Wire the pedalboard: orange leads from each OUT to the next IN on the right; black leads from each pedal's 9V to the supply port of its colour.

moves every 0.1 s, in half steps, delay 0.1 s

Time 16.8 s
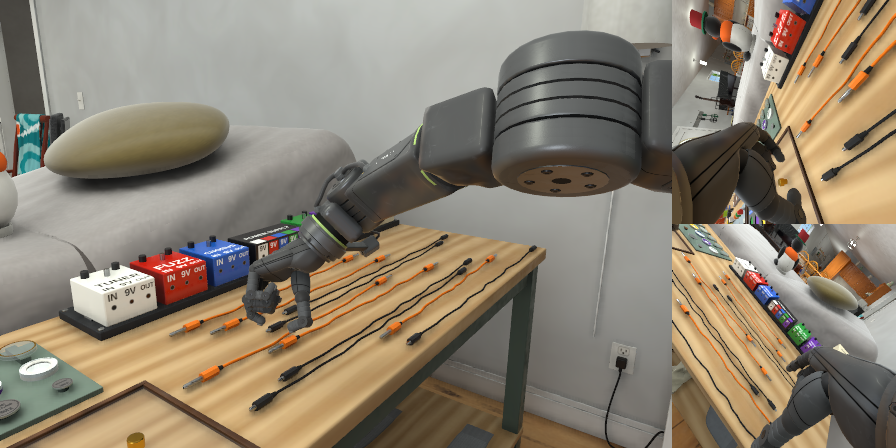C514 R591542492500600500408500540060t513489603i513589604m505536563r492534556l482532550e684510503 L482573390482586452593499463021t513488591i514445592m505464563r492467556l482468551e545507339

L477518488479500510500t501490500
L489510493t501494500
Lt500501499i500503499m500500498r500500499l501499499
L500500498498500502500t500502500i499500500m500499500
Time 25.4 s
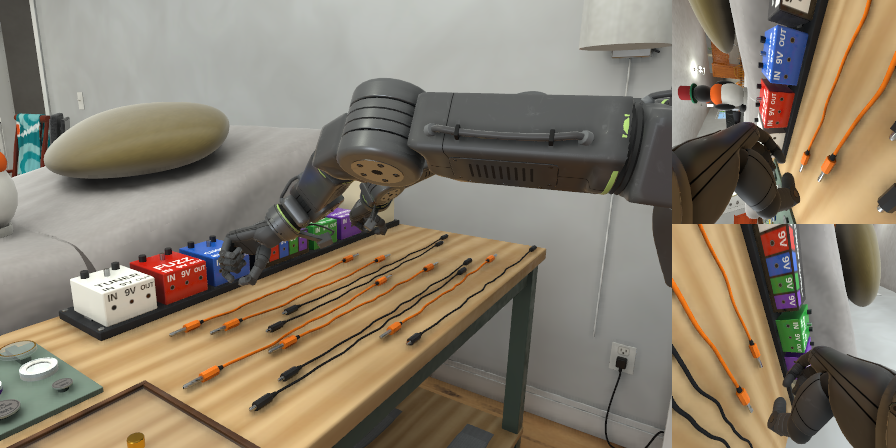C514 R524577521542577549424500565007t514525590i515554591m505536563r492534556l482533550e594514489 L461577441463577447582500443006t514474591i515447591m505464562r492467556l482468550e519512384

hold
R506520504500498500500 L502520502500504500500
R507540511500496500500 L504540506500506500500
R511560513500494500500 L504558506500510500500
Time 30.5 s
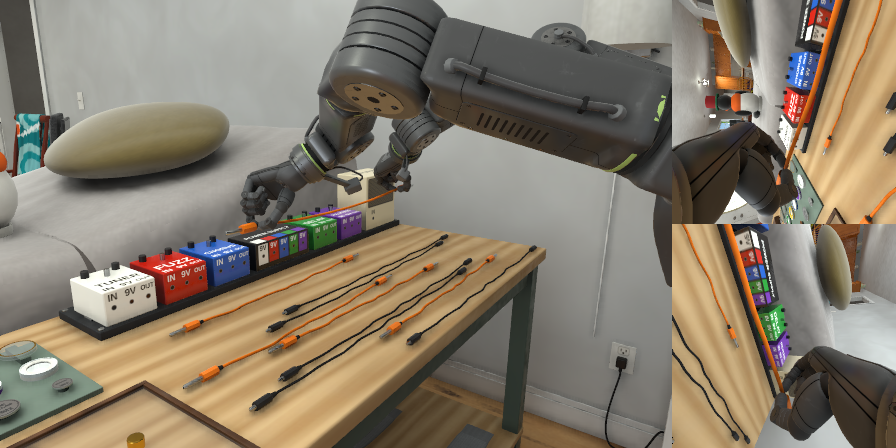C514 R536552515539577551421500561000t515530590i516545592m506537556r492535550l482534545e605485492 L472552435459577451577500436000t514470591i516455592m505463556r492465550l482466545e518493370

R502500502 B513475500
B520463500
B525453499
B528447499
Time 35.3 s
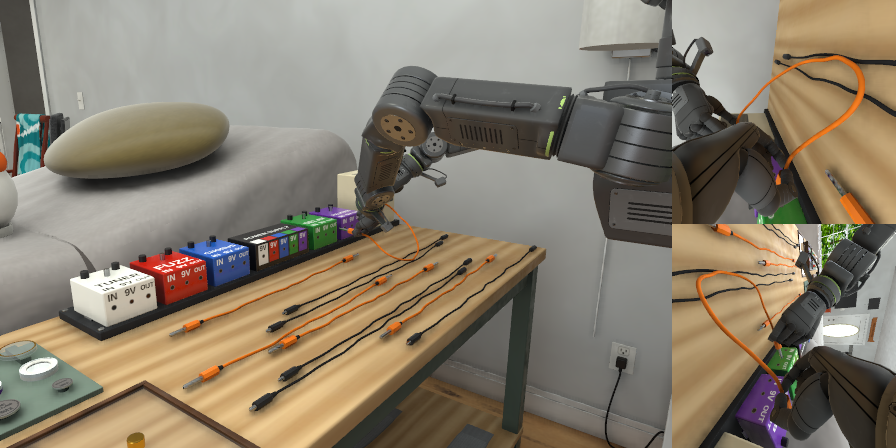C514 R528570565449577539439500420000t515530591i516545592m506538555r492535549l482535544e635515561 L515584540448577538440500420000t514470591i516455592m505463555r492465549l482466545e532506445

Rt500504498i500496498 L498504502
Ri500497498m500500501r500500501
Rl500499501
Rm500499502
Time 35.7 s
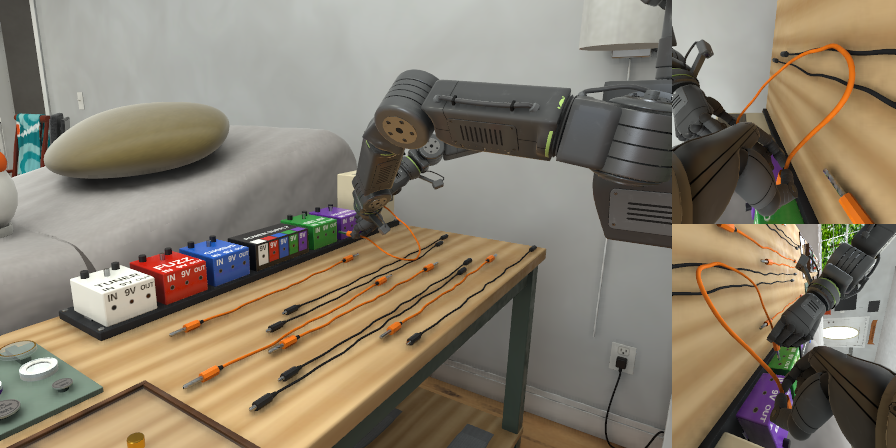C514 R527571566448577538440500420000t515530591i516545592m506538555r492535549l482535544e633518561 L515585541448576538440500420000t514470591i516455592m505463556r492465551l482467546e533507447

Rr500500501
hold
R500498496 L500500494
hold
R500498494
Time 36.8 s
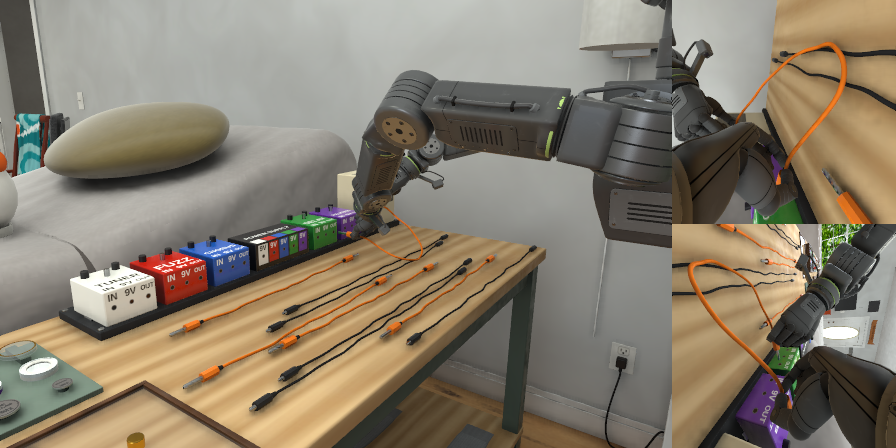C514 R527572566448577538440500420000t514530591i516545592m506536557r492535550l482534545e633518561 L514586541448577538440500420000t514470591i516455592m505463556r492465551l482467546e533507447

L490498505500504498500
L492498505
L492498505
L492498503
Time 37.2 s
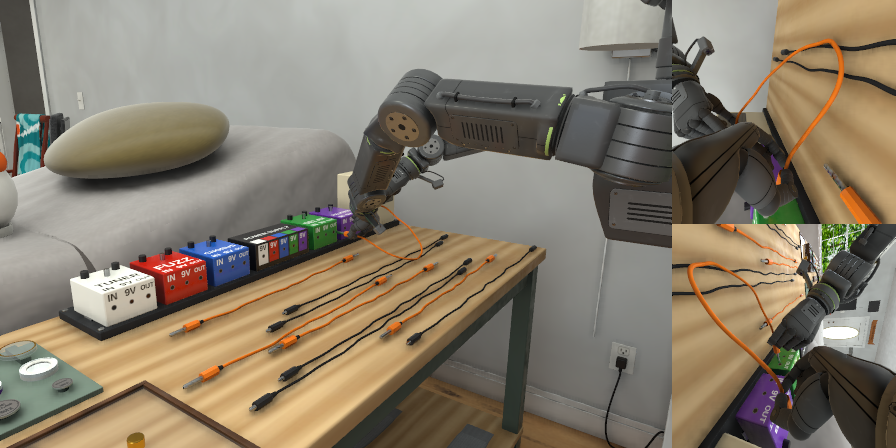C514 R527572566448577538440500420000t514530591i516545592m506536557r492535550l482534545e633518561 L513586542450577539439500421000t514470591i516455592m505463556r492465551l482467546e535507449

L492498505
L492498503
L492498505
L492500503
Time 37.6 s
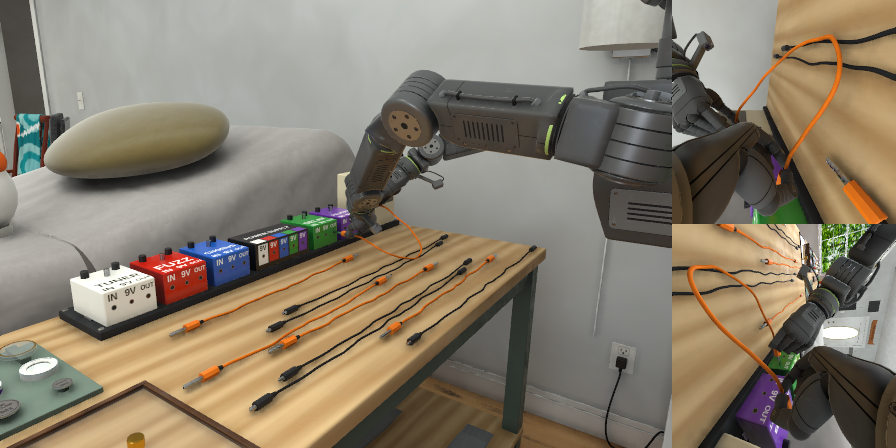C514 R527572566448577539440500420000t514530591i516545592m506536557r492535550l482534545e633518561 L511586543450577539439500421000t515470591i516455592m505463556r492465551l482467546e537507451

hold
L498498500
hold
hold
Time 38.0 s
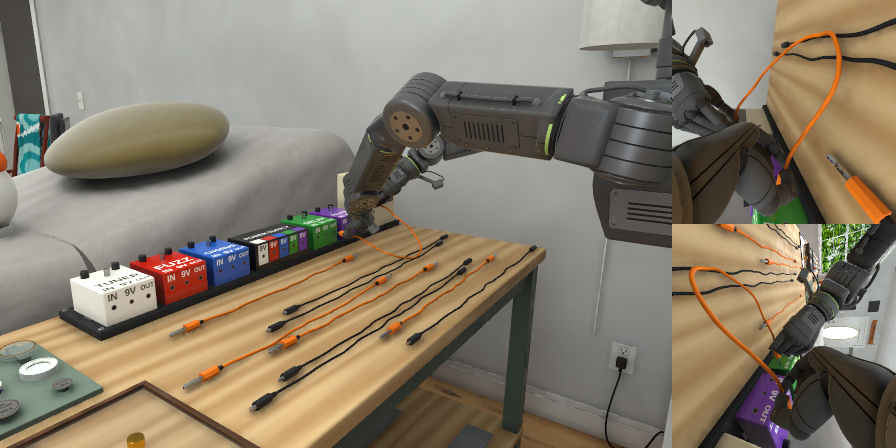C514 R527572566448577538440500420000t514530591i516545592m506536557r492535550l482534545e633518561 L510586544450577539439500421000t515470591i516455592m505463556r492465551l482467546e538508453

hold
hold
hold
L494498502
L487498507
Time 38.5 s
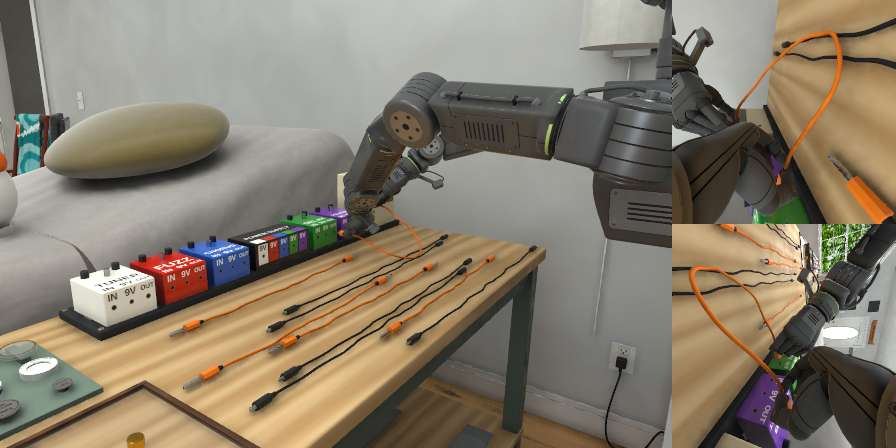C514 R527572566448577538440500420000t514530591i516545592m506536557r492535550l482534545e633518561 L510586544450577539439500421000t515470591i516455592m505463556r492465551l482467546e538508453

L483498511
L481498511
L481500513
L479500512
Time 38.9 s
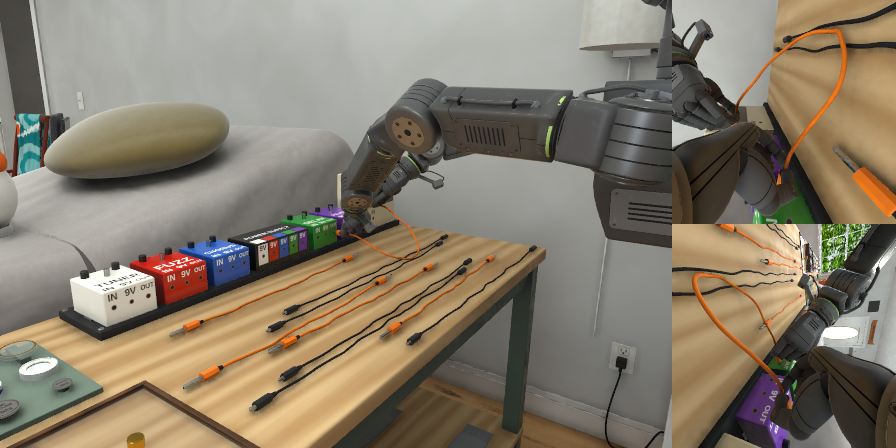C514 R527571566448576539440500420000t514530591i516545592m506536557r492535550l482534545e633518561 L508586546450577539439500421000t515470591i516455592m505463556r492465551l482467546e538510454

L477498514t499496498i500504498
L477498512t499495498i500505498r499500499
L481498511m500500499l501499499
L488498505t499494498r500499498
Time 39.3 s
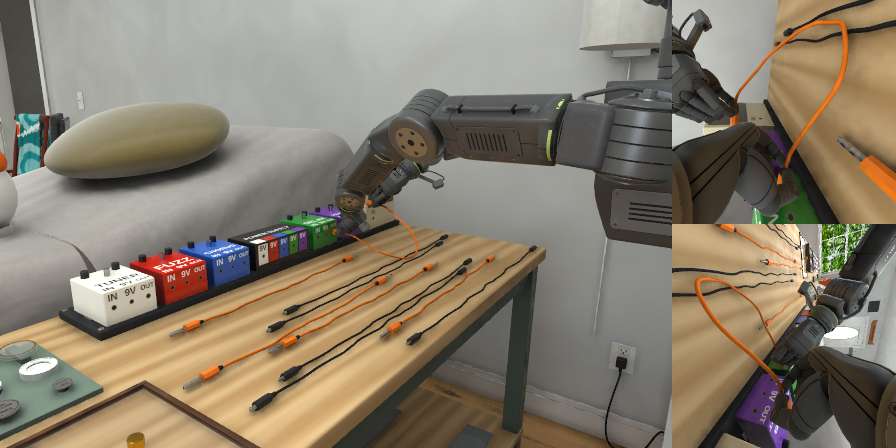C514 R527571565448576539440500420000t514530591i516545592m506536557r492535550l482534545e633518561 L506586548450577539438500421000t516470590i516455591m505463556r492465551l482467546e540514456

L494498498m500500498
L501496492l500500499e491498491
L505496490l500500499e489494487
L509496489e487496489
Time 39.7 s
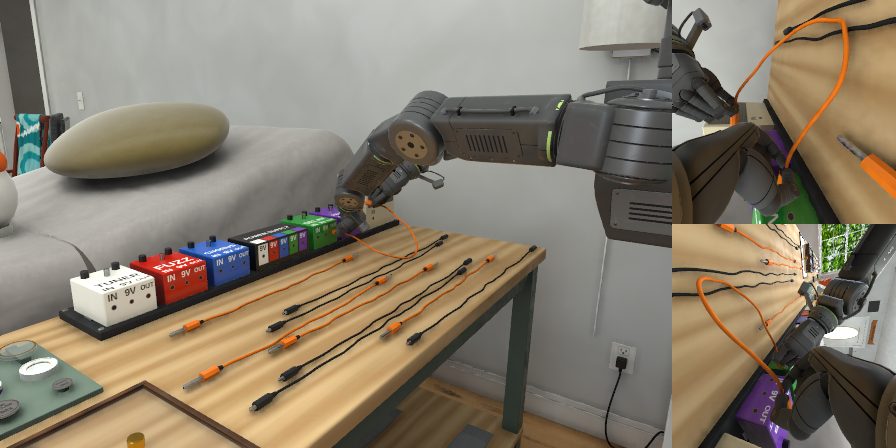C514 R527571566448577539440500420000t514530591i516545592m506536557r492535550l482534545e633518561 L505586548450577539439500421000t516470590i516455592m506463555r492465549l482466545e540515456

L509498491500500500500e493500491
Lt500496498i501504498
Lm500500501r500500501l500500501
hold
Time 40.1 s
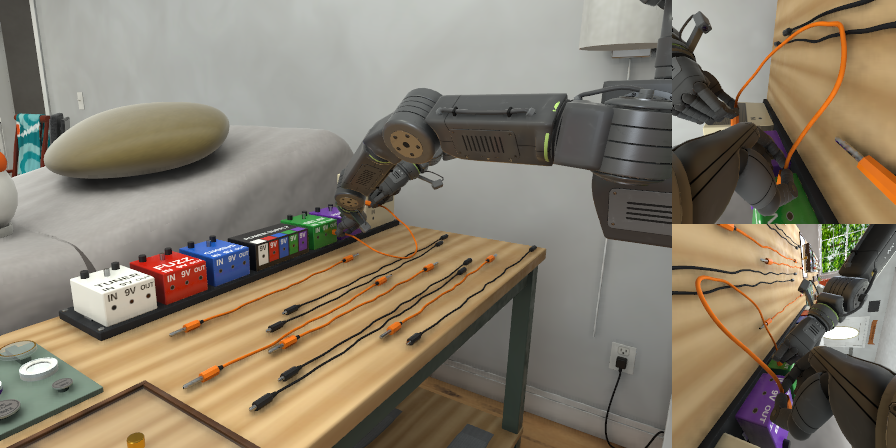C514 R526572566448577538440500420000t514530591i516545592m506536557r492535550l482534545e633518561 L506586548450577539439500421000t515470591i515454593m506463554r492465549l482466544e538514454

Li501505497
Lt501495498
Lt500496498i500504497m500500501
L506498494t500499498i500499498m500501503r500501502l500500501
L506496494t500503499i499494499m500500504r500502503l501501504
L507494492t500505500i499492500m500500506r500501502
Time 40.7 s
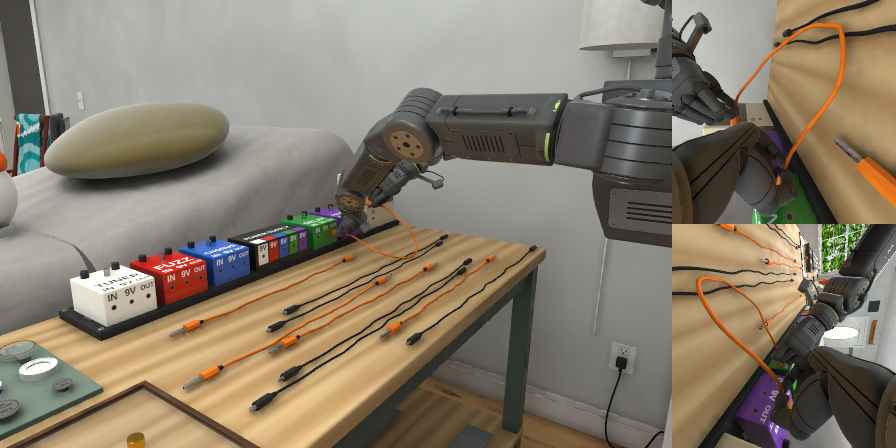C514 R527572566448577538440500420000t514530591i516545592m506536557r492535550l482534545e633518561 L506586547450577539439500421000t514470590i516454592m506463557r492465550l482466545e538514453

R499498488 L507480490i499493500r500500502l500501503e494488494
R494500475 L509460487r500500502l500501502e489470483
R486510451 L506440476500498500500i500499500l500500501e486448473
R476526426 L499428460r500500502l500500501
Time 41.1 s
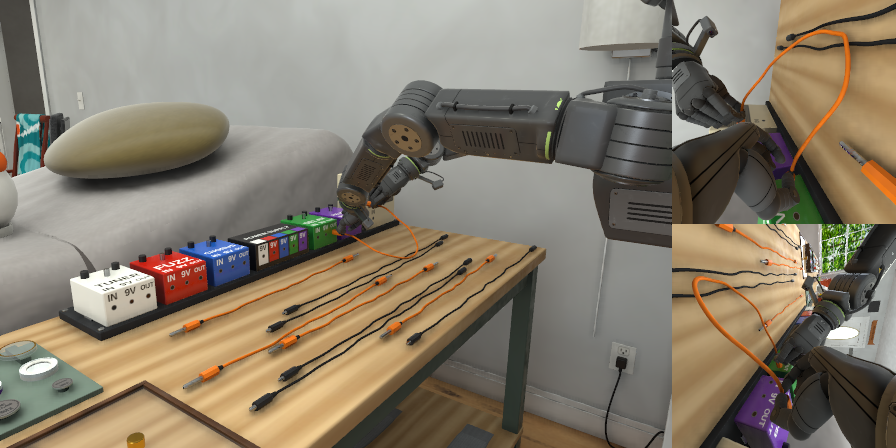C514 R526572565448577539440500420000t514530591i516545592m506536557r492535550l482534545e633518561 L507583547450577539439500421007t514474591i515447591m506463562r492466553l482467549e537511452

R472544418500502500500 L484434443
R471558430 L469450431
R480562452e460522479 L463470433500498500500r500500501
R488554475e471528484 L466484445
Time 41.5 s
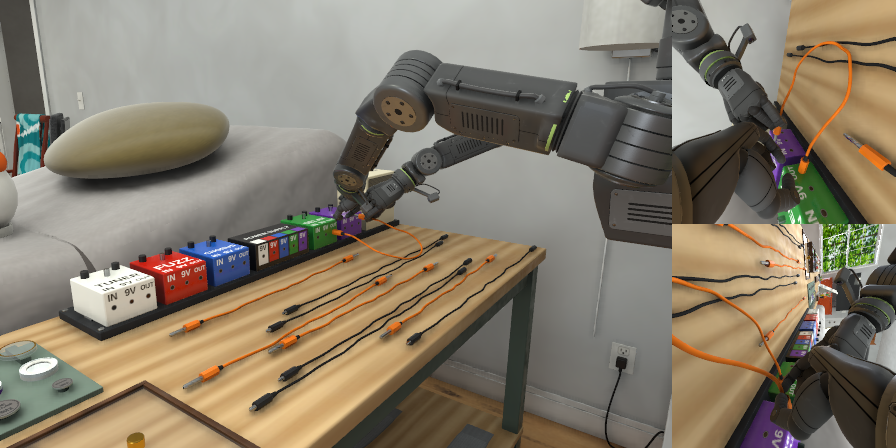C514 R522578553449577539440500420000t514530591i516545592m506536557r492535550l482534545e626516558 L505573539449577539439500420008t514475591i515446592m506463562r492466555l482467550e533501444

R495538490e483524489 L477494464
L487496481500500500500
R502506496
hold
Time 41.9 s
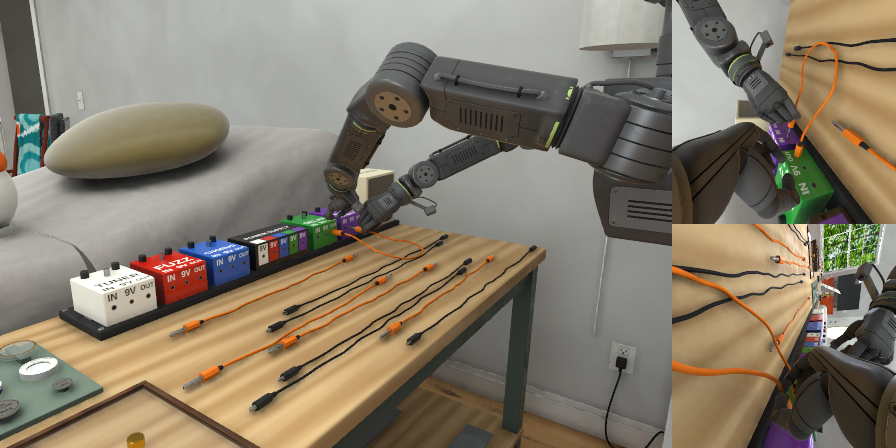C514 R520585551449577539439500420000t514530591i516545592m506536557r492535550l482534545e623520556 L500571532449577538440500420008t514475591i515446592m506463562r492466555l482467550e530498437

hold
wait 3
L504498500
hold
hold
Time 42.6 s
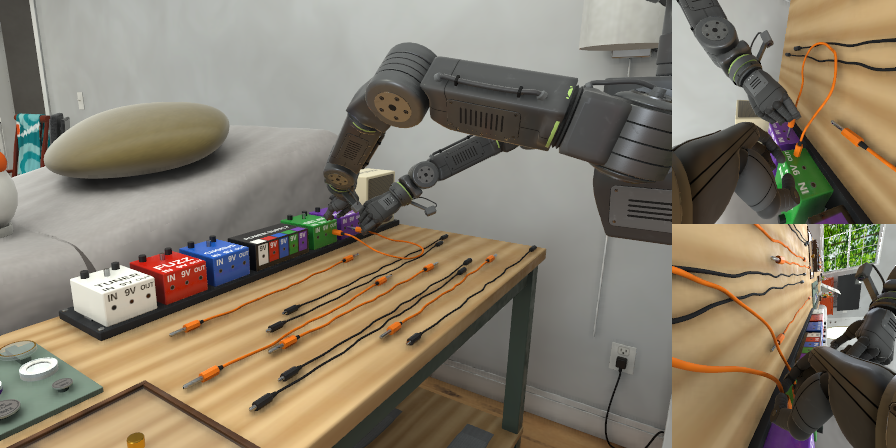C514 R520585550449577539439500420000t514530591i516545592m506536557r492535550l482534545e623520556 L500571532449577538440500420008t514475591i515446592m506463562r492466555l482467550e529498437

hold
hold
R500498500498498498500
R500500502496498496500
R500500504496498496500
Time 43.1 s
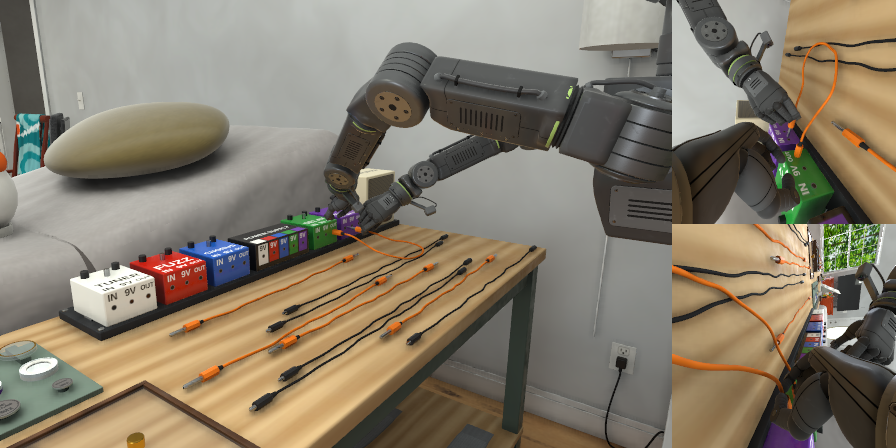C514 R520585551449577538440500420000t514530591i516545592m506536557r492535550l482534545e623520556 L500571532449577538440500420008t514475591i515446592m506463562r492466555l482467550e530498438

R498500504496498496500
R496498504
R494498504
R494498504
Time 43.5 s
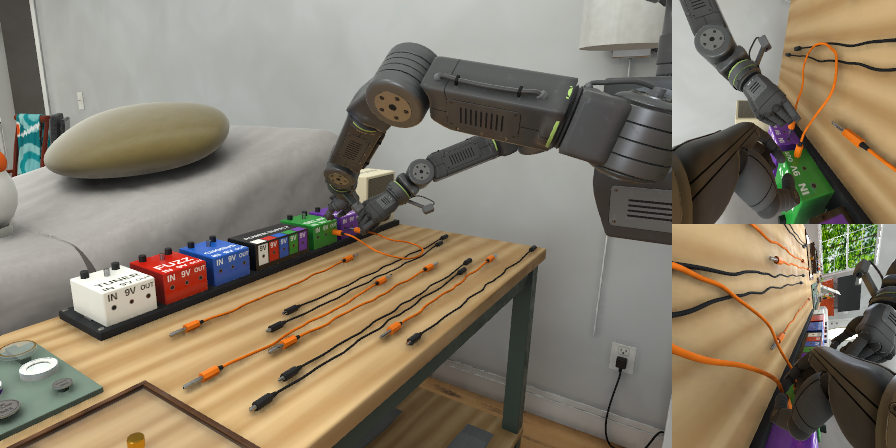C514 R519586552451579536441500419000t514530591i516545592m506536557r492535550l482534545e623523556 L500571532449577538440500420008t514475591i515446592m506463562r492466555l482467550e530498438

R492498503
R492498505
R492498505
hold
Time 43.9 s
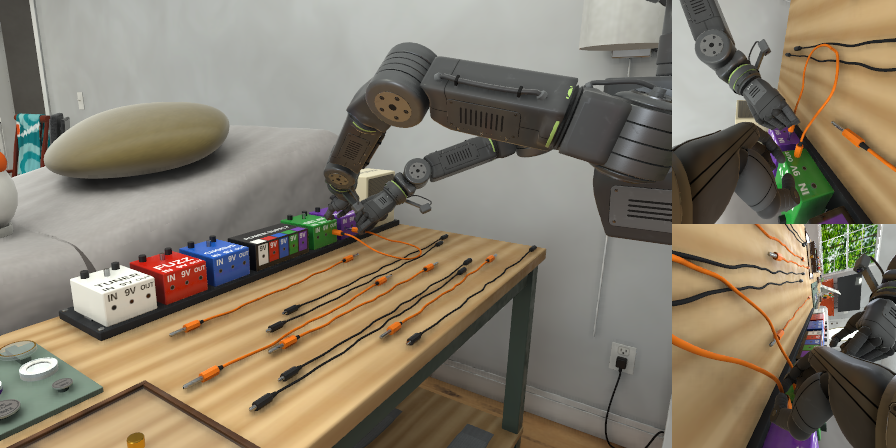C514 R518586553451579536441500419000t514530591i516545592m506536557r492535550l482534545e622525555 L500571532449577538440500420008t514475591i515446592m506463562r492466555l482467550e530498438

hold
hold
R502498498
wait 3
R496498502
R489498507
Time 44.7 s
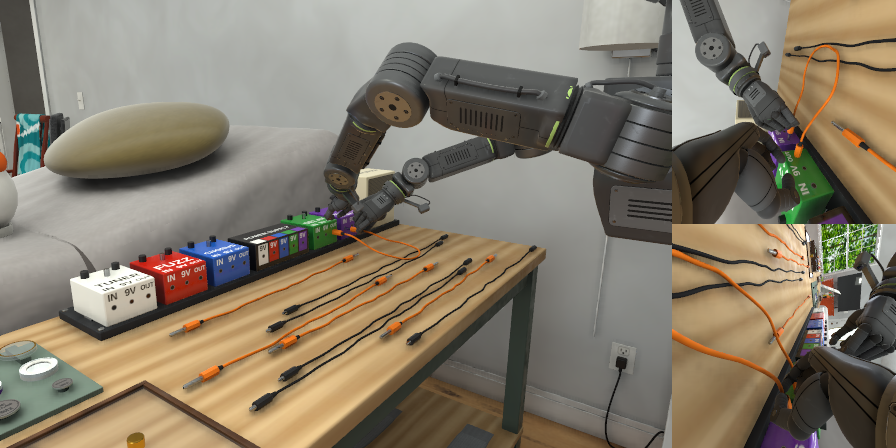C514 R517586553451579536441500419000t514530591i516545592m506536557r492535550l482534545e621525554 L500571532449577538440500420008t514475591i515446592m506463562r492466555l482467550e530498438

R483498511
R481496515 L500498498
R479498516
R479498516
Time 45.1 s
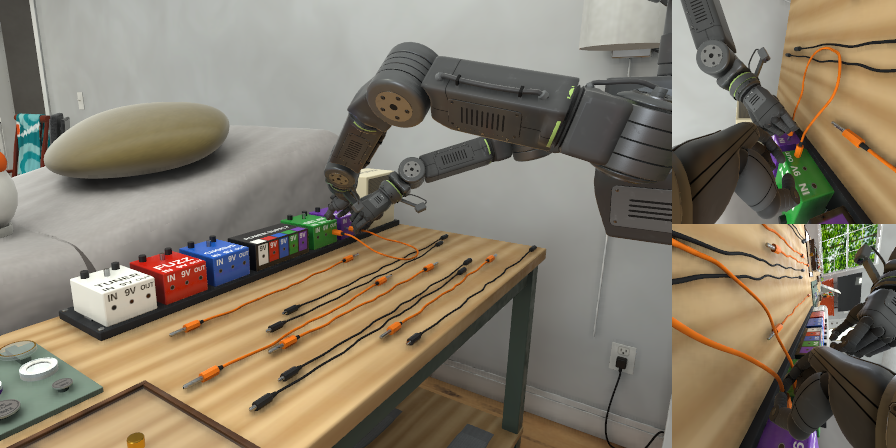C514 R515586555451579536441500419000t515530590i516546592m506536557r492535550l482534545e619527553 L500571532449577538440500420008t514475591i515446592m506463562r492466555l482467550e530498438

R479498516i501496498
R478496520t499505499i501495499m500501499
R479496518i501495499r500500499l500501499
Rm500501498
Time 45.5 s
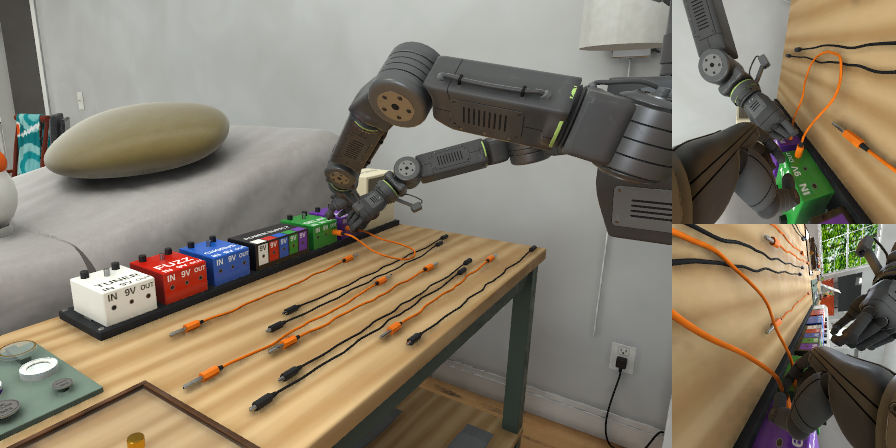C514 R513586556451579536441500419000t516530590i516545591m506537557r492535550l482534545e616530550 L501571532449577538440500420008t514475591i515446592m506463562r492466555l482467550e530499438

R500496502r499500498
R506496496
R510496495
R511496493
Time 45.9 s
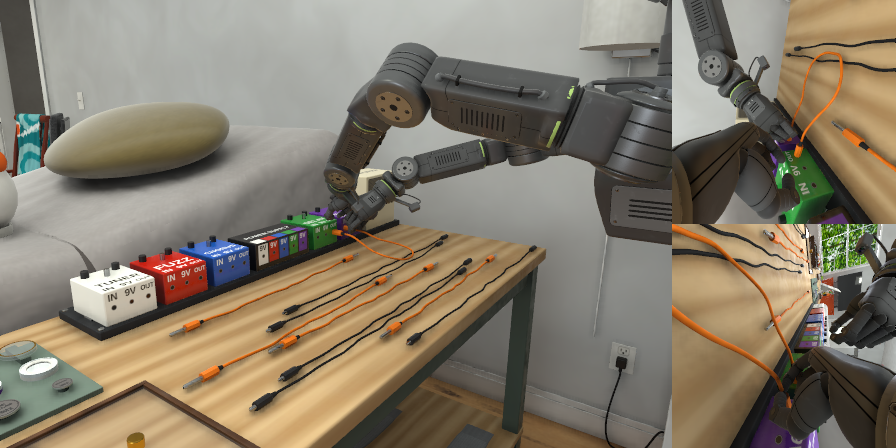C514 R512586557451579536441500419000t516530591i516545592m506538555r491535548l482535544e616530550 L500571532449577538440500420008t514475591i515446592m506463562r492466555l482467550e530499438

R511496493
Rt500504498i500496498
Rr500500501
Rt501505498i500495497
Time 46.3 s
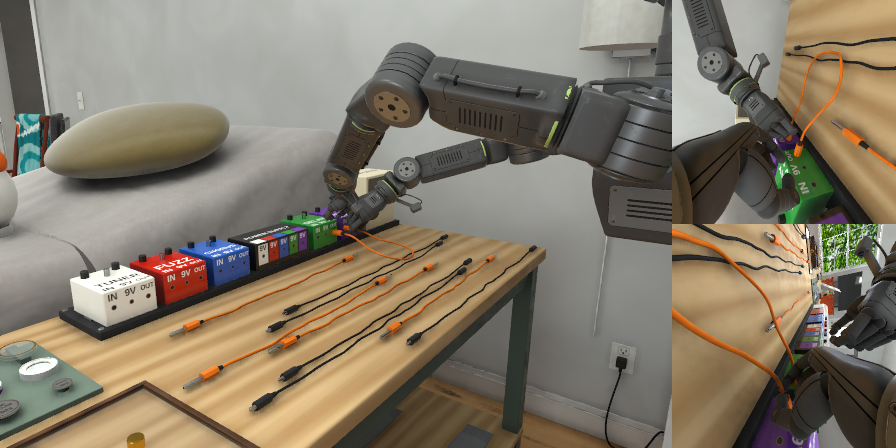C514 R513586557451579536441500420000t514530591i516545593m506538555r491535548l482535544e617529551 L500571532449577538440500420008t514475591i515446592m506463562r492466555l482467550e529498437

Rt501506497
Ri501494496r500500499
Rt501504498i501496497m500500501r501500500
R504496494t501501499i500501498m500499503r500500502l501499502 L504498496
R506494494t501496499i500506499m500500504r500498503l500499502 L506496496
R509492493t501495499i499508499m500499506r500499505l500499505 L506494494
R506486496t500495500r500499504l500499504 L504494494506500502500
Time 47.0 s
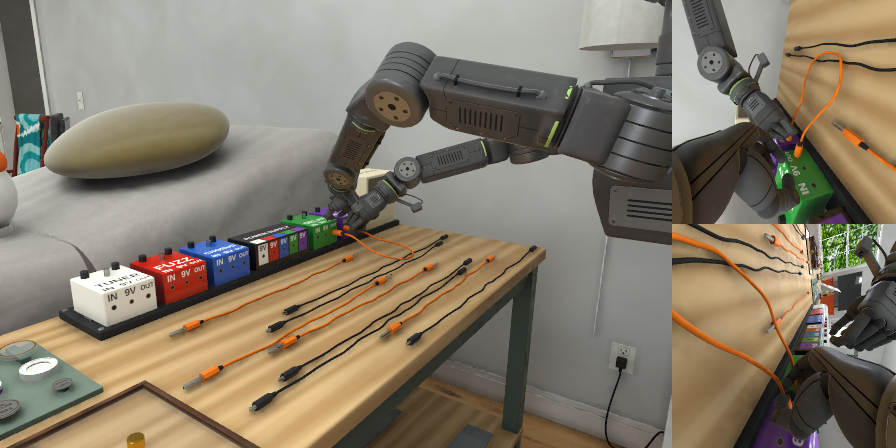C514 R513586556451579536441500420000t514530591i516546592m506537556r492535550l482534545e618529552 L500571532449577538440500420008t514475591i515446592m506463562r492466555l482467550e530498437

R504476498m500500504r500500504 L502498494515500507500
R504466498502504500500t500499500r500500502e500468506 L501500492523496510500
R506456496502512500500 L499500484527488510500
R510454495502524500500 L498496480525476508500
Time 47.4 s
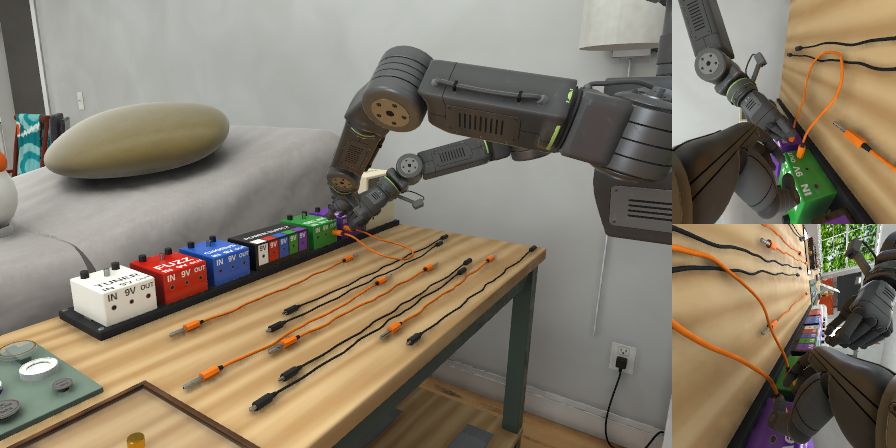C514 R514583556451579536440500420007t514525591i515554592m506537562r492534555l482533550e619526553 L501571532447573543440503420008t514475591i515446592m506463562r492466555l482467550e527501433

R512460497500534500500 L496494478520464504500
R512468497500540500500e475388480 L496494480514460499500
R514476499500540500500e467388465 L496496480510460497500
R514480499500538500500e471412466 L496498480506462494500
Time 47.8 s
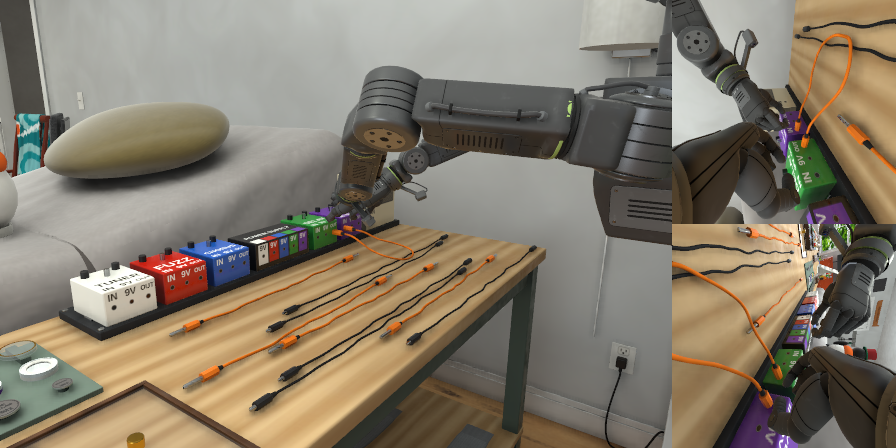C514 R515577556457578545428501430007t515525590i515554592m506537562r492534555l482533550e618511553 L500570528438566542454512412008t514475591i515446592m506463562r492466555l482467550e523507425

R516484497498538500500e495470492 L492498477504460494500
R518486499500542500500e511512511 L490498475503456492500
R520486504500546500500e515526515 L488498471501454492500
R519486508502548502500e505522508 L486500469499454490500
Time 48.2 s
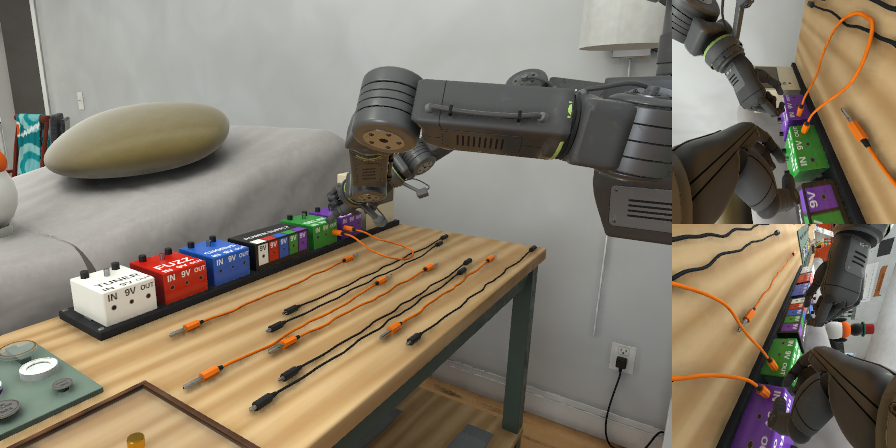C514 R517574556467579552417501445007t515525590i515554592m506537562r492534555l482533550e616503551 L498570525433567531472516405008t514475591i515446592m506463562r492466555l482467550e523507424

R520488506502548502500 L483500463497454490500
R520490506502546502500 L481502460495452490500
R522494506502546500500 L479504456493452491500e503498510
R523498508502544500500 L477504456493452491500e500510502
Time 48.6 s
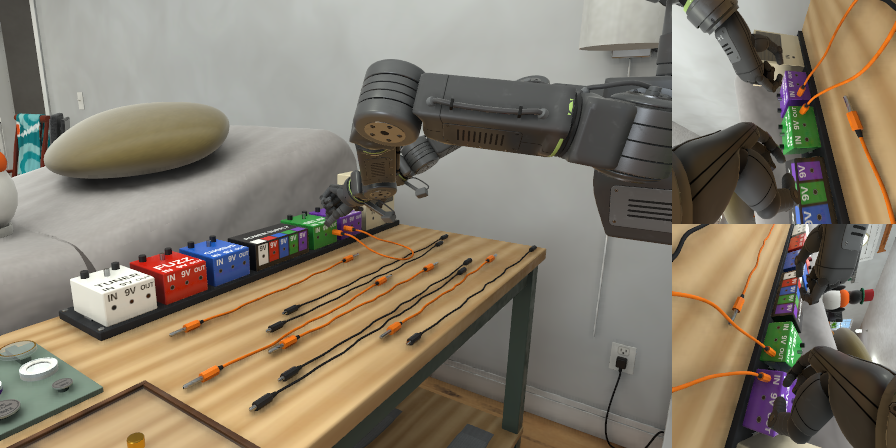C514 R521572558483578560404500472007t515525590i515554592m506537562r492534555l482533550e617505552 L495571519431572510502516401008t514475591i515446592m506463562r492466555l482467550e524504425

R525500508502544500500 L476504452493454491500
R525500508502544500500 L474506450493454489500
R527504510502546500500 L472508446491454491500
R529506510502546500500 L470508444491452491500
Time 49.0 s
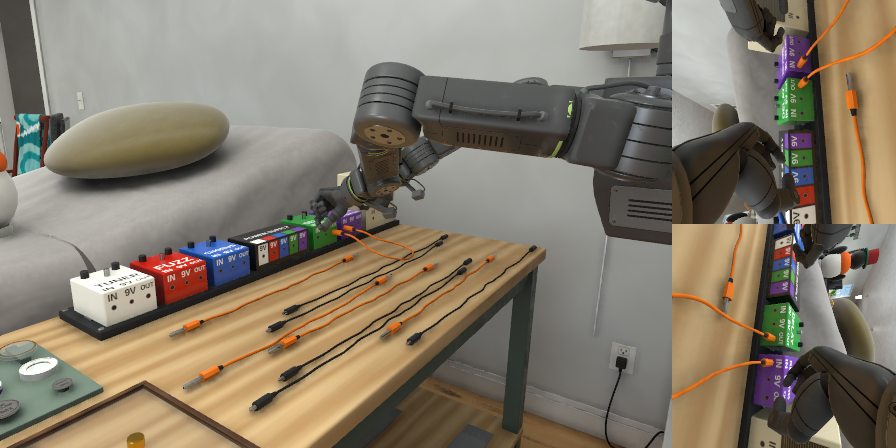C514 R524572559496578563400500494007t515525590i515554592m506537562r492534555l482533550e616506551 L491572511434575492526512404008t514475591i515446592m506463562r492466555l482467550e524506425

R533508513502546500500 L468510441490452493500
R535510513502546500500e481510486 L467512437490452495500
R537512513502546500500e477502482 L465514433492452495500
R537514513502544500500e477502482 L465514429492454495500e500506502
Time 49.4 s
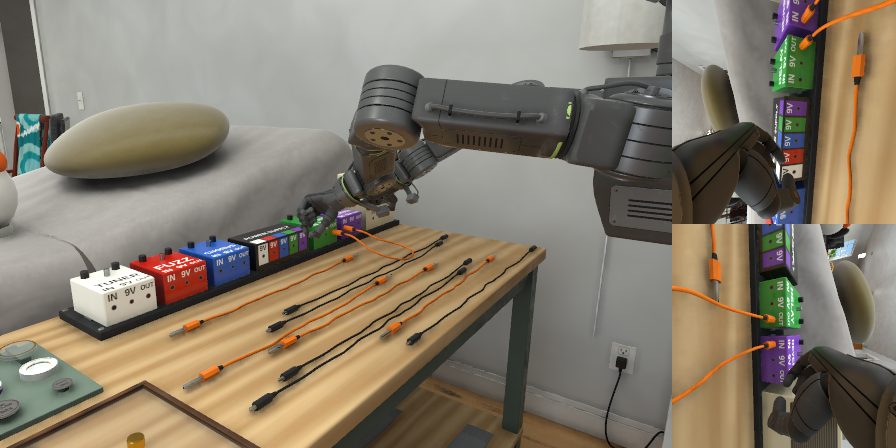C514 R530573561512577562402500520007t515525590i515554592m506537562r492534555l482533550e613507549 L486573502443577471551505414008t514475591i515446592m506463562r492466555l482467550e524506426

R537514513502542500500e481506484 L465514429494456498500e502498506
R535514513502538498500e485514489 L469514433496460498500
R529512510502530498500e487508489 L476510448498468500500
R521508508502522500500e487502489 L483506461498476500500
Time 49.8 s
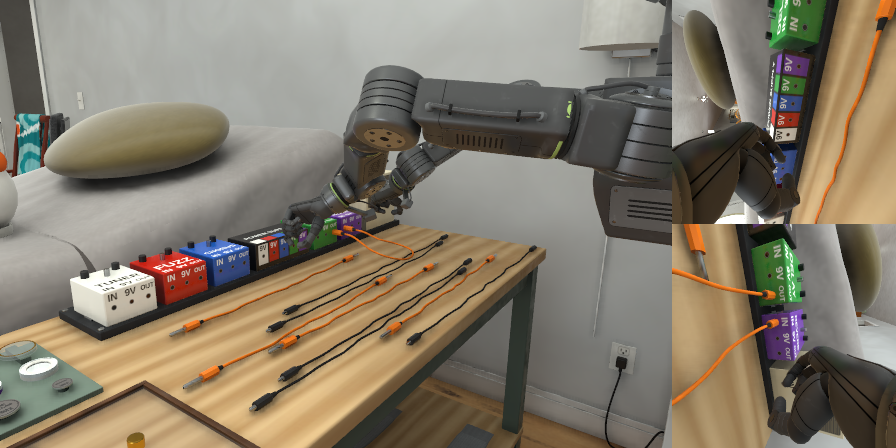C514 R537576563529577557411500546007t515525590i515554592m506537562r492534555l482533550e611508547 L480576489456577454573501432008t514475591i515446592m506463562r492466555l482467550e524506426

R514504503500514500500 L490504475
R508500501
hold
hold
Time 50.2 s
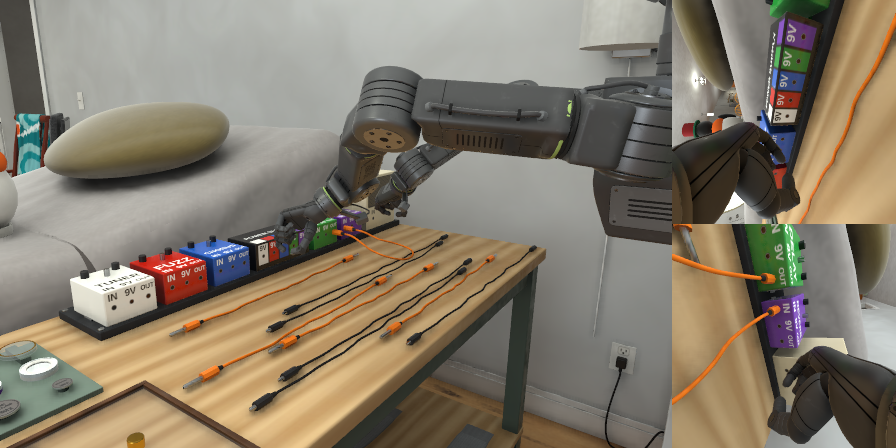C514 R539577564535577554416500554007t515525590i515554592m506537562r492534555l482533550e609508546 L478578484461577449580500440008t514475591i515446592m506463562r492466555l482467550e523507425

hold
hold
hold
R504500502
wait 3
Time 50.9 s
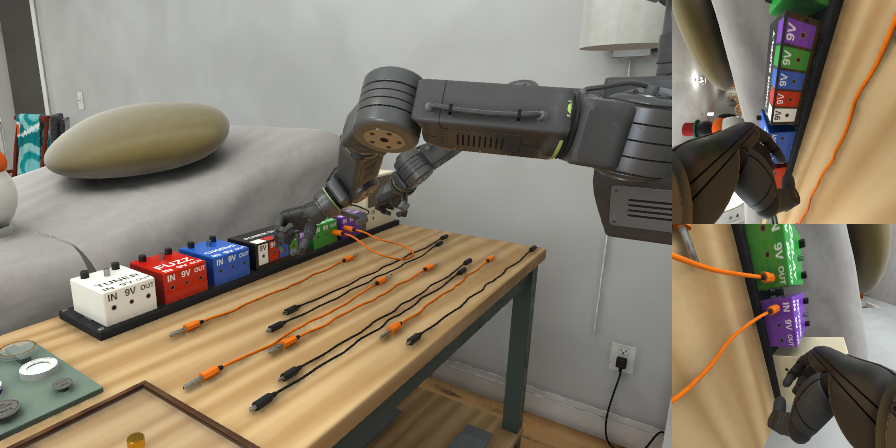C514 R540577565535577554416500555007t515525590i515554592m506537562r492534555l482533550e609508546 L478578483461577449580500440008t514475591i515446592m506463562r492466555l482467550e523507425

hold
B500503500
B500512500
B500525500
B500539500
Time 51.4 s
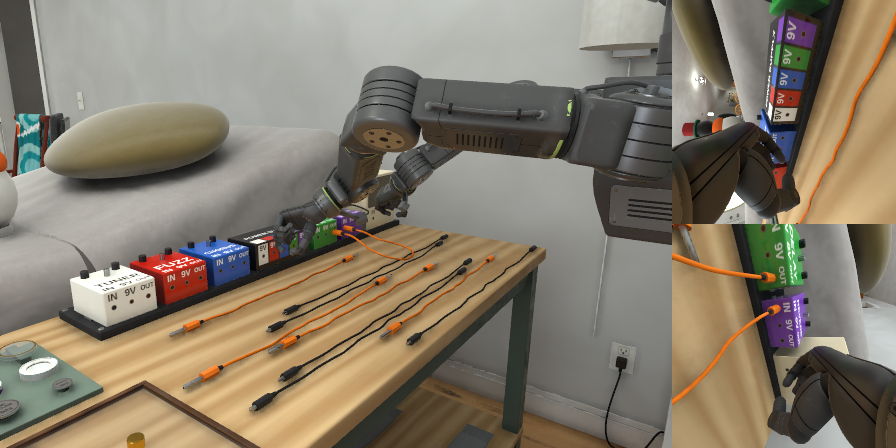C514 R539578564535577554416500555007t515525590i515554592m506537562r492534555l482533550e608508545 L477577483461576448580500440008t514475591i515446592m506463562r492466555l482467550e522507424

B500551501
B500559501
B500563501
B500563501
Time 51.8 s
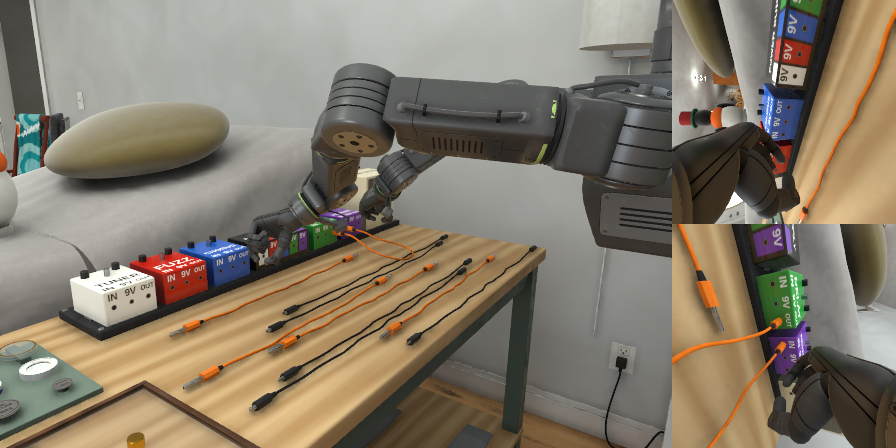C514 R529578551535577554416500555007t515525590i515554592m506537562r492534555l482533550e596508529 L467578469461576448580500440008t514475591i515446592m506463562r492466555l482467550e511507408

R502498500 B500560501
B500552501
B500542500
B500529500
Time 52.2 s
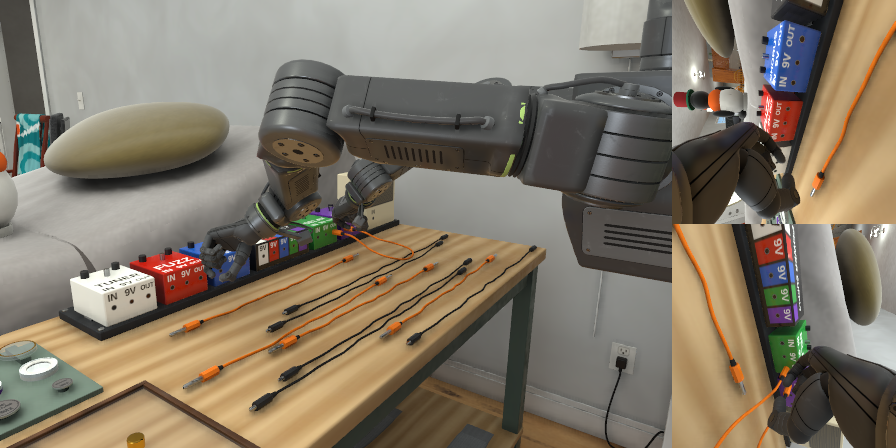C514 R511577527535576554416500554007t515525590i515554592m506537562r492534555l482533550e581508509 L450578445462577449580500440008t514475591i515446592m506463562r492466555l482467550e496507388

B500515500
hold
hold
hold
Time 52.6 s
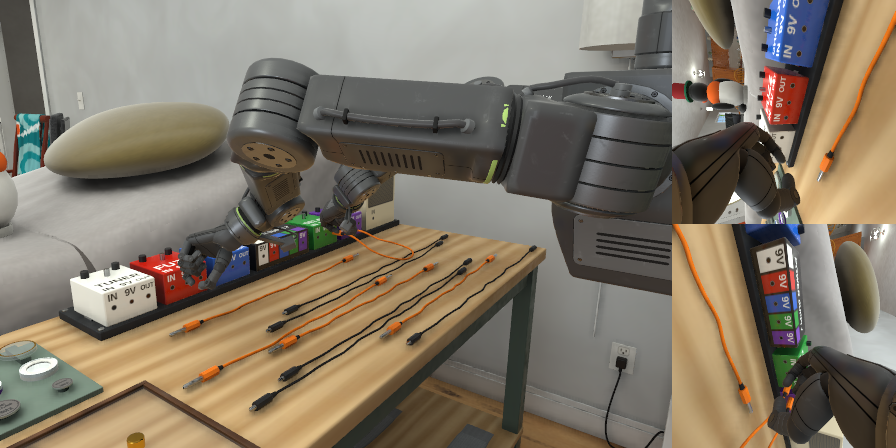C514 R506577521535576554416500554007t515525590i515554592m506537562r492534555l482533550e577508503 L445578439462577449580500440008t514475591i515446592m506463562r492466555l482467550e491507382

hold
hold
hold
hold
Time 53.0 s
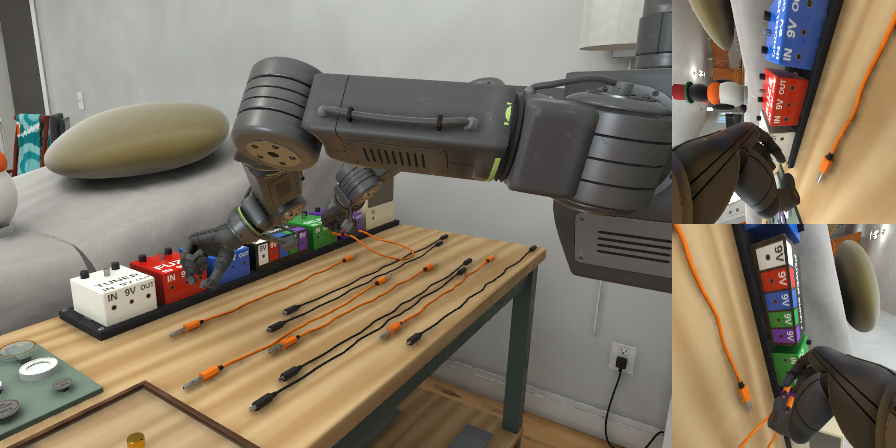C514 R507577521535577554416500554007t515525590i515554592m506537562r492534555l482533550e577508503 L445578440462577448580500440008t514475591i515446592m506463562r492466555l482467550e491507382

hold
R502518506500502500500 L502518504
R501540512 L500538506500502500500
R501560514500504500500 L499558510500504500500
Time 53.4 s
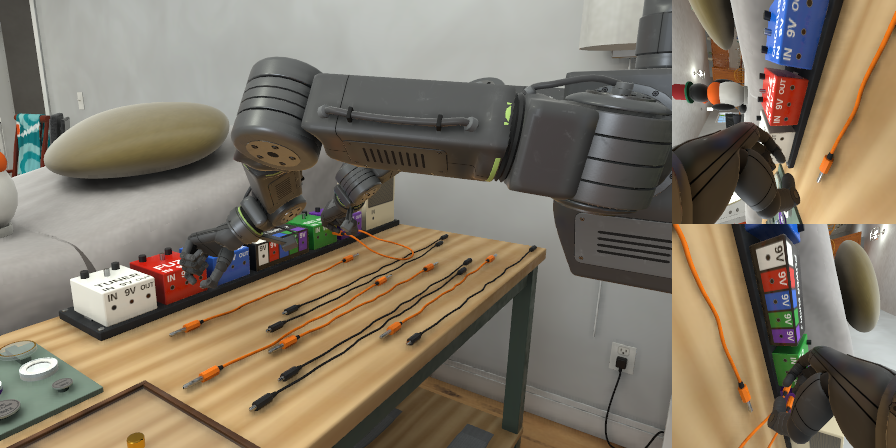C514 R507578521535577554416500554007t515525590i515554592m506537562r492534555l482533550e577508503 L445578440462577448580500440008t514475591i515446592m506463562r492466555l482467550e491507382

R501566514500504500500 L499564510
R501564510500506500500 L500562506500504500500
R502558506 L502558502
R502548502 L502546500
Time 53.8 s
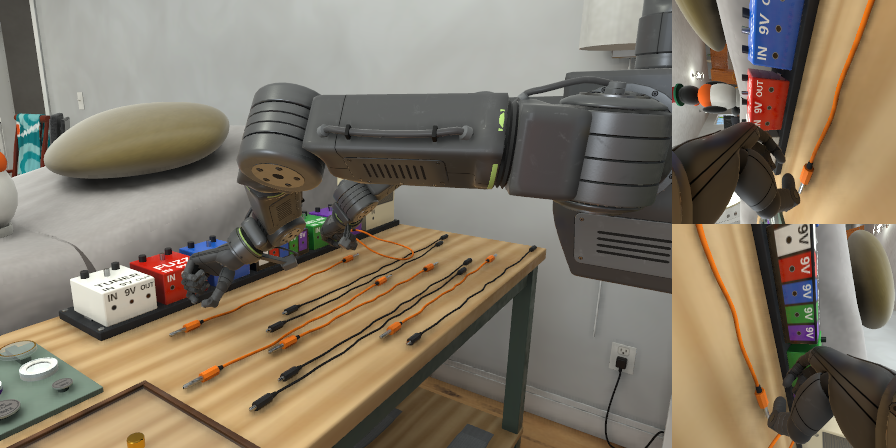C514 R507588524537577553418500557007t515525590i515554592m506537562r492534555l482533550e575515502 L445588441461576449579500439008t514475591i515446592m506463562r492466555l482467550e492514385

R502536500 L502536498e505524512
R502524500e491516489 L502524498e505514512
R502514500500500502500 L502514500
R502506498 L502506500
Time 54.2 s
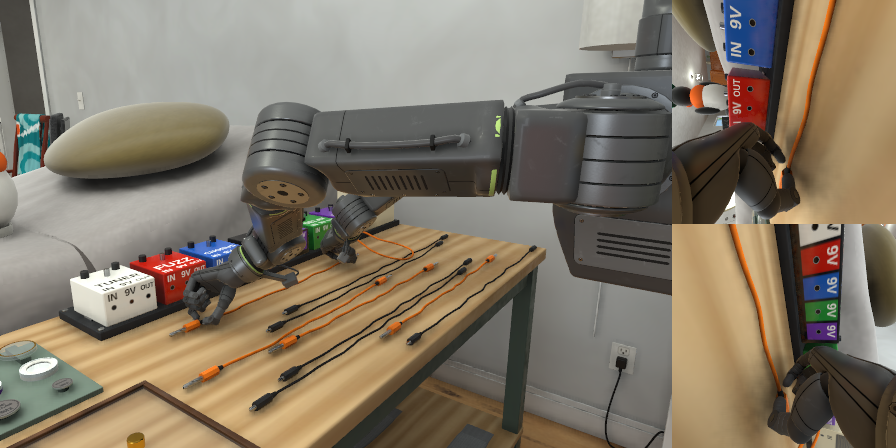C514 R507595524537576552418500558007t515525590i515554592m506537562r492534555l482533550e574521500 L445595441460577449579500438008t514475591i515446592m506463562r492466555l482467550e492518387

hold
hold
Rt500500501i500499500 Lt501500500
hold
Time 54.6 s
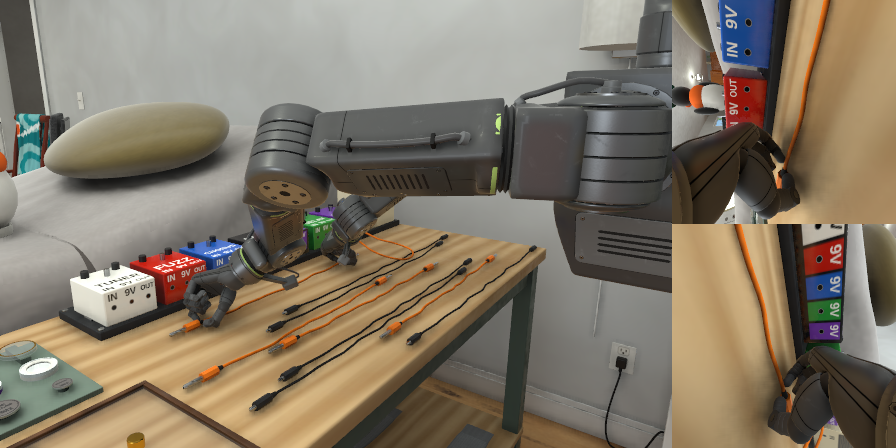C514 R507596524537577552418500558007t514526590i515554592m506537562r492534555l482533550e573521500 L445596441460577449579500438008t514475591i515446592m506463562r492466555l482467550e493519387

hold
Rt500504500i500495500 Lt501496500i501505500
hold
Ri501495500
Rt501502500i501495500 Lt500498500i500505500
Rt500502500 Lt500498500i500505500
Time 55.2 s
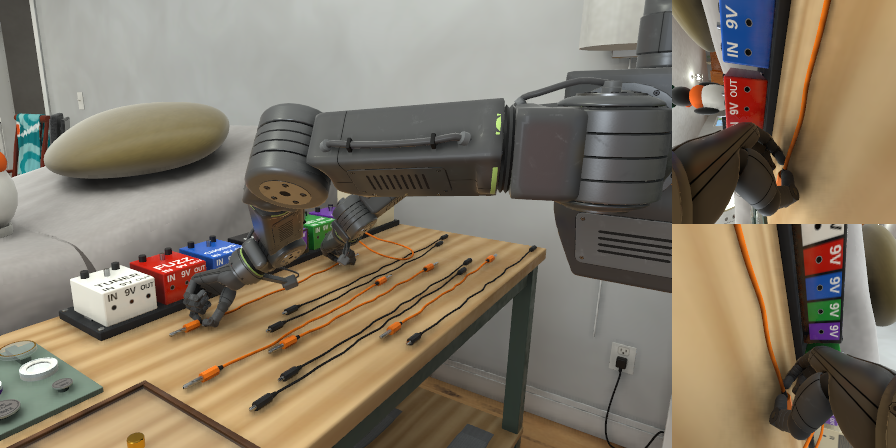C514 R507596524537577552418500558002t514529590i515550592m506537562r492534555l482533550e573521500 L445596441460577449579500438003t515472591i515450592m506463562r492466555l482467550e493519387

R502502500t500502500i500495500 Lt500498500i500505500
Rt500503500i500495500 Lt500497500i501505500
Rt500500499i500499500 Lt500501500i500501500
Rt501503498i501497498m500500499r500500499l501500499 Lt501497498i501503498m500500499r500500499l500500499
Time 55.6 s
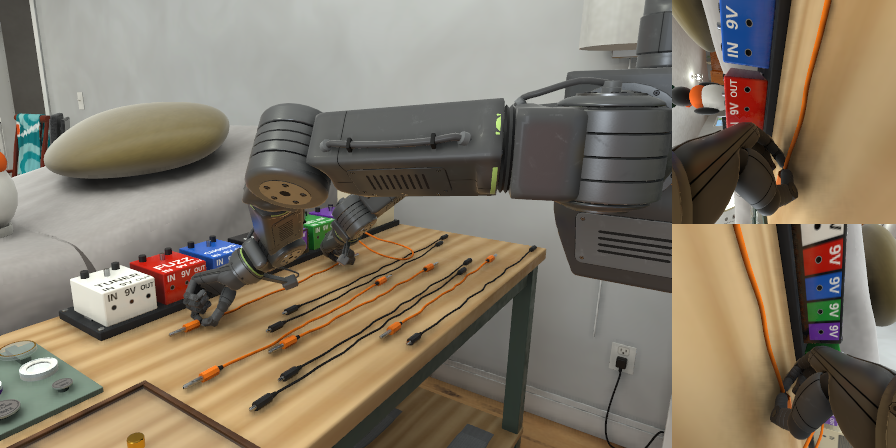C514 R506596524537577552418500558000t514530591i516546592m506537562r492534555l482533550e573521500 L445596442460577449579500438000t514470591i516454592m506463562r492466555l482467550e493519387

Rt501505498i501495498m500500497r500500497l501500498 Lt501495497i501505497m500500497r500500497l501500498
R502498498 L502498498
R502492498m500500497l501500498 L502492498m500500497l501500498
R504474498m500500497r500500498l500500498 L502474498m500500497r500500498l500500498
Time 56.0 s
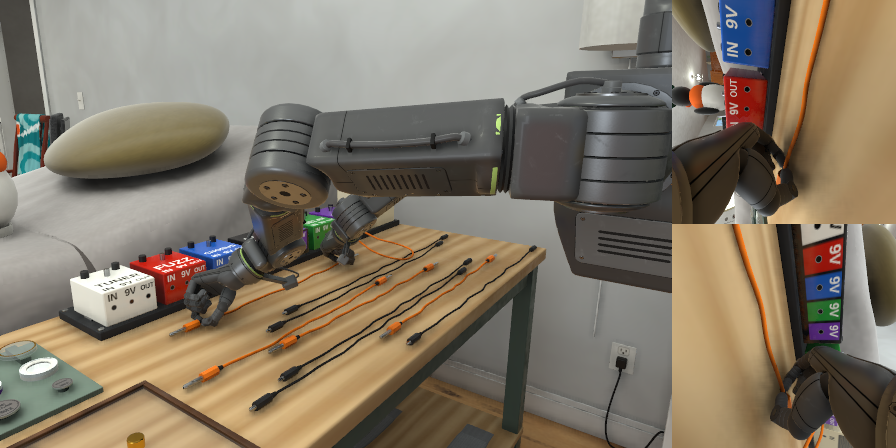C514 R506596524537577552418500558000t515531590i516546592m506537560r492534553l482533548e573521500 L445596441460577449579500438000t515469590i516454591m506463560r492466553l482467548e493519387

R504446498i501496498r500500498 L504446498t500497499i500503499r500500498l500500498
R506414496t500503498i500497498m500500497r500500498 L506414496m500500498
R508392495r500501499l500501499e517432515 L508388495r499499499l500499499e494434473
R510376495m500500499e515414509 L507374492e496426470
